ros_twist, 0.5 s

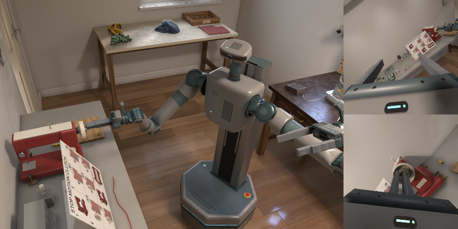R 751 -381 218, 92 -39 0, -17 -40 -90, 11. L 487 509 513, 81 -55 -22, -59 -70 -40, 128. Base. Camera 1283 722 1149, -58 -56 -59, -71 71 3

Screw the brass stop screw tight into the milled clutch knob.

right_twist: {linear: {x: 0.000, y: 0.000, z: 0.000}, angular: {x: 1.88, y: -0.77, z: -0.02}}
right_gripper: {position: 0.000}
left_twist: {linear: {x: 0.000, y: 0.000, z: 0.000}, angular: {x: 0.00, y: 0.00, z: 0.00}}
left_gripper: {position: 0.128}
cmd_vel: {linear: {x: 0.000, y: 0.000}, angular: {z: 0.000}}
